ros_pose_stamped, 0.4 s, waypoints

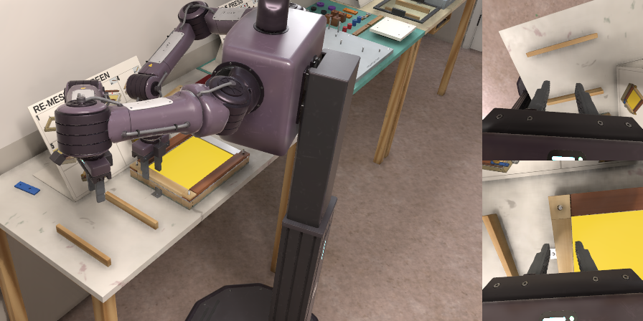R 379 0 58, 0 0 -100, -25 -97 0, 42. L 396 254 167, 0 0 -100, 82 -57 0, 42. Base. Camera -291 1163 1131, 25 -75 -61, -93 -37 7
right_pose: {position: {x: 0.3790, y: 0.0000, z: 0.0585}, orientation: {x: -0.992, y: 0.128, z: 0.000, w: 0.000}}
right_gripper: {position: 0.0420}
left_pose: {position: {x: 0.3955, y: 0.2543, z: 0.1668}, orientation: {x: -0.886, y: -0.464, z: 0.000, w: 0.001}}
left_gripper: {position: 0.0421}
base: {forward: 0.0000, left: 0.0000, turn_left: 0.000}

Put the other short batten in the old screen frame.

right_pose: {position: {x: 0.3787, y: -0.0539, z: 0.0885}, orientation: {x: -0.999, y: 0.044, z: 0.000, w: 0.000}}
left_pose: {position: {x: 0.3958, y: 0.2542, z: 0.1666}, orientation: {x: -0.886, y: -0.464, z: 0.000, w: 0.002}}
base: {forward: 0.0003, left: 0.0001, turn_left: 0.000}
